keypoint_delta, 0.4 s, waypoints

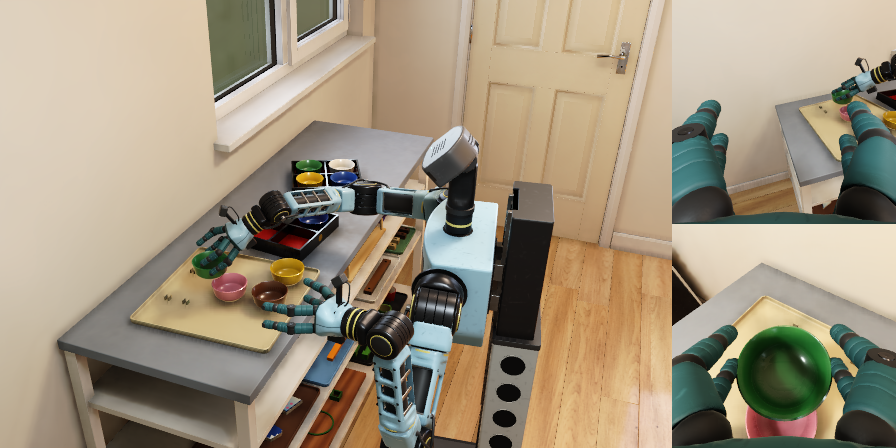R -333 970 1555, -81 55 -22, -26 0 97, 85, tips 18 -51 131, 19 50 131, -19 53 131, -19 -53 131. L -87 797 1108, -84 7 54, 54 14 83, 112, tips 19 66 131, 19 -66 131, -19 -66 131, -19 66 131. Base. Camera 1928, 0 49 87, 100 0 0

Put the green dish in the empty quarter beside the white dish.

R550501610500502500500502500t500500500i500500500m500483501r500516501 L500500500500500500500500500 B500500500
